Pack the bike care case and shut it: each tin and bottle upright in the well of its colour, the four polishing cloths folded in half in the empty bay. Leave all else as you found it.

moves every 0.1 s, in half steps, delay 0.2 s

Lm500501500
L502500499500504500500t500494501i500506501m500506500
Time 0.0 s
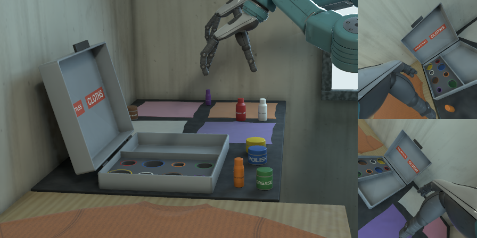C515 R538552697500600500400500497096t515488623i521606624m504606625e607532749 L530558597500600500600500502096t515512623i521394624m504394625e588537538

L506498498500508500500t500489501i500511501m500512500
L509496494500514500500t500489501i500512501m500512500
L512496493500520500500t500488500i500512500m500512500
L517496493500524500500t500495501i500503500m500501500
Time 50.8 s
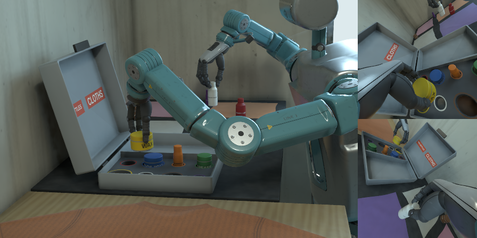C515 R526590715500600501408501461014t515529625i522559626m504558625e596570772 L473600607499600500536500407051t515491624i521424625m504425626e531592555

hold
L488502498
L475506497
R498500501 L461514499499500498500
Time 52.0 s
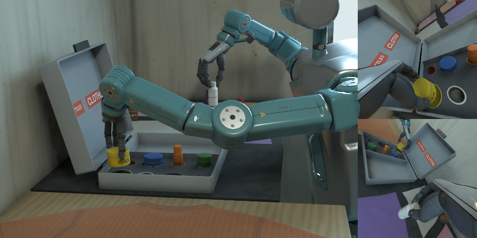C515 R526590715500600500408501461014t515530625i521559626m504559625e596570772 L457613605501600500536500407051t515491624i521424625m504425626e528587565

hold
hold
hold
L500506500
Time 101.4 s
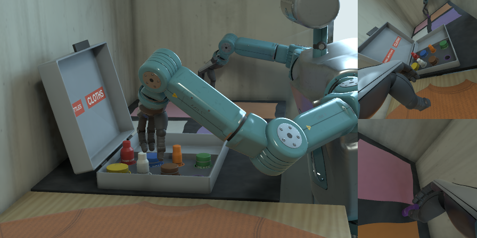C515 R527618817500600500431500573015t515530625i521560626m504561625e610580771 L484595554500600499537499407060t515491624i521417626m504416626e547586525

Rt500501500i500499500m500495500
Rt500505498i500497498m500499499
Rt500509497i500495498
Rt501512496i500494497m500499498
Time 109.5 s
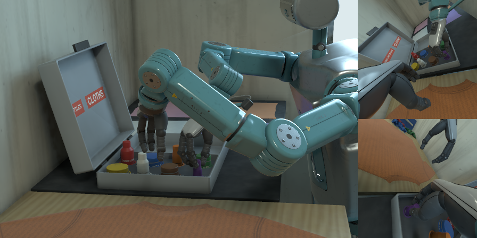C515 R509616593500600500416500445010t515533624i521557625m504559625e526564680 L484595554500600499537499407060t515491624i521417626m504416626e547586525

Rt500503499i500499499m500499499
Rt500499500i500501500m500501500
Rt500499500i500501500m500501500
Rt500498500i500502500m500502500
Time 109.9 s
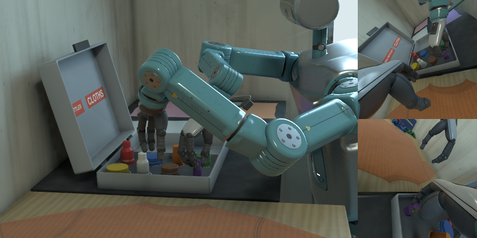C515 R509616593500600500416500445011t514532624i522558625m504560625e526564680 L484595554500600499537499407060t515491624i521417626m504416626e547586525

Rt500498500i500503500m500502500
Rt500495500i500507500m500506500
Rt501492500i500511500m500509500
Rt501494500
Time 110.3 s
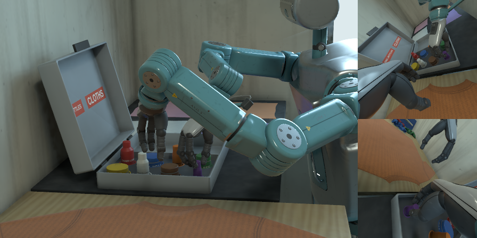C515 R509616593500600500416500445018t514529624i522561625m504563625e526564680 L484595554500600499537499407060t515491624i521417626m504416626e547586525

hold
hold
hold
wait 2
R500486500 Lt500494500i500503500m500505500
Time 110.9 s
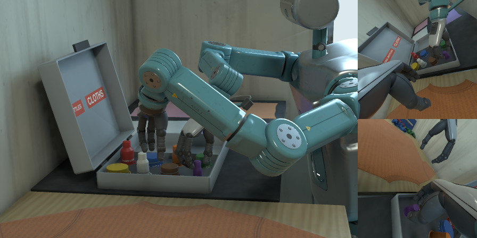C515 R509616593500600500416500445032t515523624i522570625m504570625e526564680 L484595554500600499537499407060t515491624i521417626m504416626e547586525

R500470500 L500498500
R498452501 L500496500i500503500m500505500
R500440504500498500500t500497500i499502500m500503500 L500496504t500497500i500504500m500503500
R507438519500492500500t500493500i499507500m500507500 L503496523t500497499i500503499m500502499
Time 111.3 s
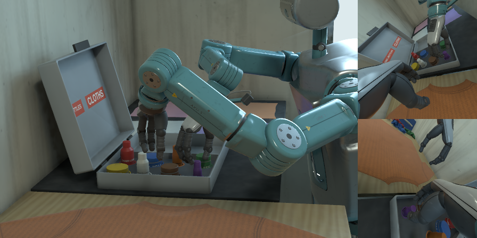C515 R509610593500600500416500445032t515523624i522570625m504570625e527561680 L484594554500600499537499407051t515486624i521419626m504420626e547586525

R516444535500486500500 L505496545t500499500m500501500
R522464554500480500500e497482562 L509498570t500498500i500502500m500502500
R527486567500474500500e495494579 L510502584t500500501i501500500m500501500
R529498572500470500500e496506588 L511502592502498499500m500500499
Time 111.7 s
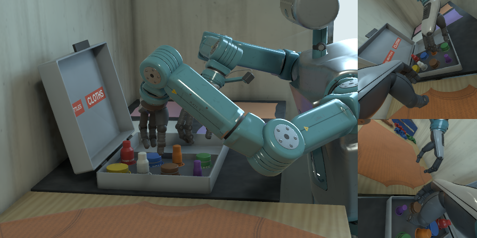C515 R512599600500600500422500437045t515517624i521577625m504577625e527556689 L485594563500600499537499407046t515484624i521422625m504423625e545587527

R529502572502470499500 L509502593m500499500
R531502572501472497500 L509502593
R529502572501472497500 L511502592
R529500572500470500500 L511502592
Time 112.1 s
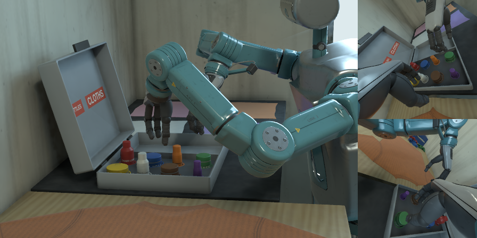C515 R518599615500600500437500422045t515517624i521577625m504577625e527558707 L487594583500600499537499407046t515484625i522422625m504422625e541590533

R531500572500470500500 L511500592500498500500
R531502572502472499500 L511502592
R529502572502472499500 L511502592503498501500
R529500572501472497500e534516575 L511502592
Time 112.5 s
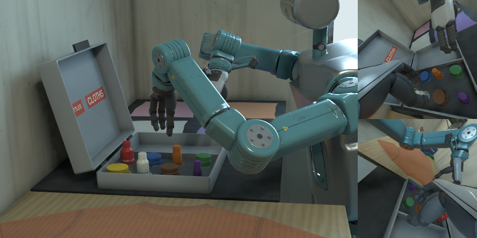C515 R525599631499600500456499410046t515517624i521577625m504577625e530563725 L490595603501600499538499408046t515484625i522422625m504422625e536590542

R529500572501472497500 L509502593
R528504569500472500500 L509504591
R525506568500472500500 L509510591
R523508562500474500500 L506514590503498501500
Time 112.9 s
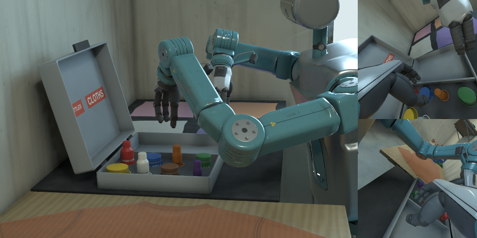C515 R531599647500600499475499403046t515517624i521577625m504577625e538568741 L492595624500600500539500408046t515483625i522422625m504422625e531590554

R519510557499474498500 L506520590
R518512555499476498500 L504522587503498501500
R516512552500478500500 L504522585
R513510544500480500500 L503518572
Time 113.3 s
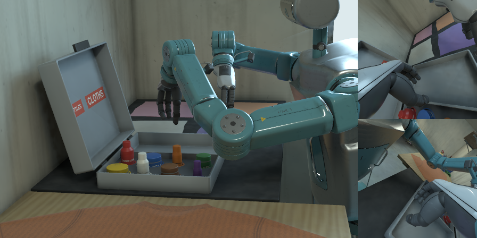C515 R535601659500600498494498400046t515517624i521577625m504577625e547573752 L493599643500600501540501408046t515483625i522422625m504422625e528591567

R510508537500484500500 L503514557503498501500
R508506525500490500500 L503510540
R504504516500494500500 L501508525
R503500507 L500504511
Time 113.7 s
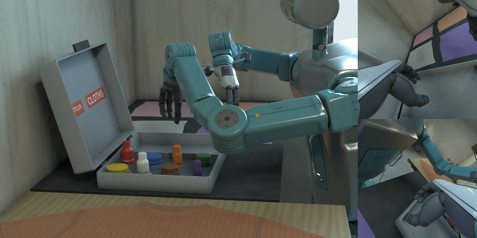C515 R538603667500600498506498400046t515517624i521577625m504577625e554576757 L493602656500600502541502409046t515483625i522422625m504422625e527591576

hold
R500500500 L500500500
hold
Le498490494
Le494472481
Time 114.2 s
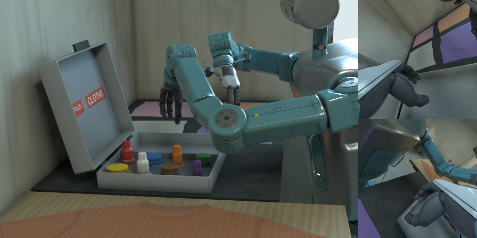C515 R538603668500600498507498400046t515517624i521577625m504577625e555577758 L493603657499600502541502409046t515483625i522422625m504422625e528591577

Re501494502 Le495454472
Le496446469
L500498500e498442473
Le499442477
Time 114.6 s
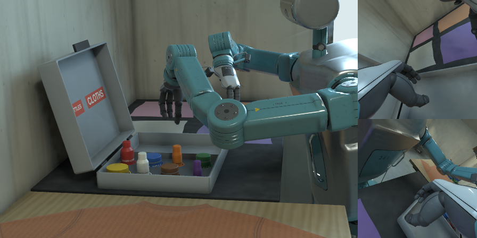C515 R538603668500600498507498400046t515517624i521577625m504577625e555576758 L493603658499600502541502409046t515483625i522422625m504422625e527583572

Le503440480
Le506444483
hold
Le503486497
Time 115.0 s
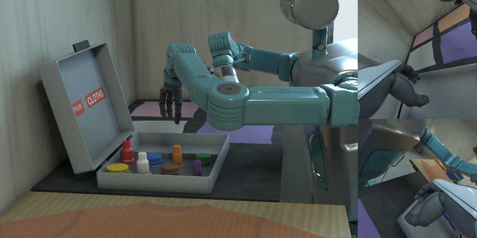C515 R538603668500600498507498400046t515517624i521577625m504577625e555576758 L493603658499600502541502409046t515483625i522422625m504422625e527570568

hold
hold
hold
B500500499
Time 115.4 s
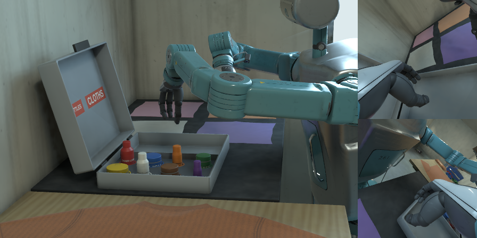C515 R538603668500600498507498400046t515517624i521577625m504577625e555576758 L493603658499600502541502409046t515483625i522422625m504422625e527568568

B499499491
L500500500 B498499477
B497498461
B496497448
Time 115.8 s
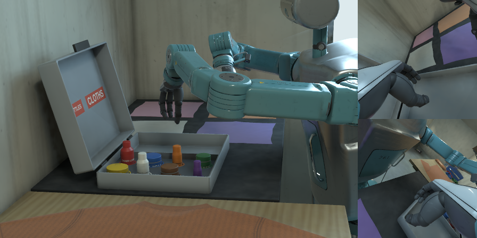C515 R539603670500600498505498400046t515517624i521577625m504577625e559576761 L494603660500600502539502408046t515483625i522422625m504422625e526568571

B495496439
B495496433
B495496431
B495496432
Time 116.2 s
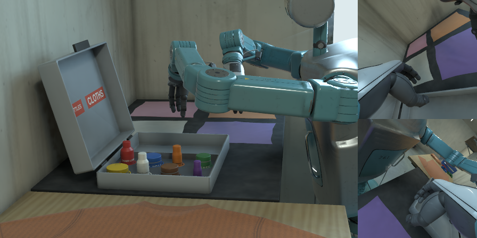C515 R548603687500600498489498401046t515517624i521577625m504577625e585576774 L502603685500600502523502403046t515483625i522422625m504422625e518568594

B495496438
B496496446
B497497458
B498499472
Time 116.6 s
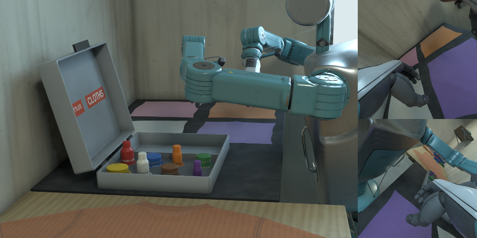C515 R562603705499600498469498405046t515517624i521577625m504577625e614576782 L516603712500600502503502400046t515483625i522422625m504422625e514568619

B499500488
hold
hold
hold
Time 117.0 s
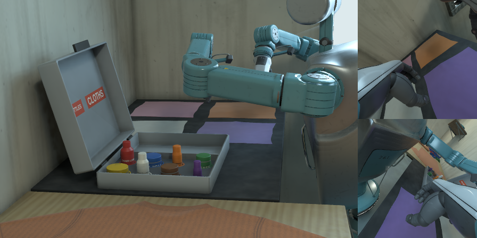C515 R567603711499600498462498407046t515517624i521577625m504577625e622576783 L523603721500600502496502400046t515483625i522422625m504422625e513568625

hold
R500514500 L500514500
R500528500 L499528498
R500540500 L497542499
